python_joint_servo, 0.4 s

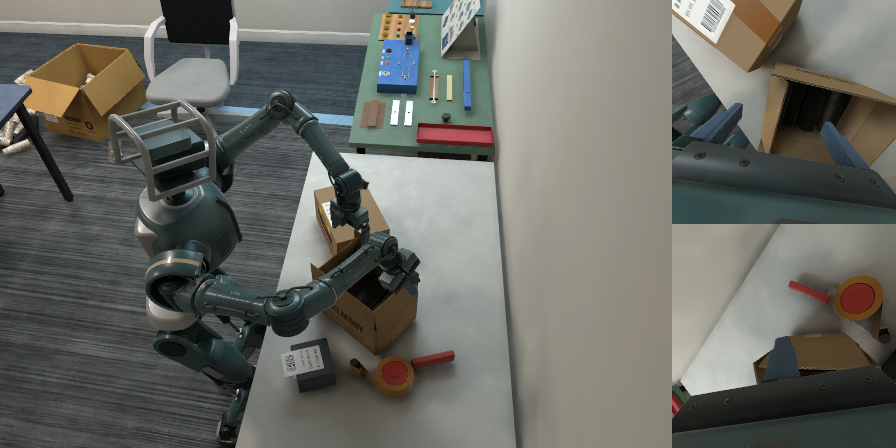R joints 105 29 -105 75 86 -69 -87, 636 -170 268, 41 -1 -91, -64 -72 -28, 0. L joints 125 10 -124 85 -51 71 100, 476 34 280, 0 0 -100, 68 -73 0, 110. Torso joints 393. Base. Camera 445 -1048 1496, 0 68 -73, 100 -3 -4
right.servo_j([1.831, 0.508, -1.838, 1.317, 1.509, -1.208, -1.527])
right.gripper.move(0.000)
left.servo_j([2.182, 0.178, -2.172, 1.488, -0.888, 1.234, 1.751])
left.gripper.move(0.110)
torso.move(0.393)
base.move(0.000, 0.000, 0.000)

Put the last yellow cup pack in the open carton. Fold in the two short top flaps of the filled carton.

right.servo_j([1.731, 0.520, -1.860, 1.310, 1.433, -1.122, -1.502])
left.servo_j([2.118, 0.165, -2.209, 1.520, -0.942, 1.145, 1.777])
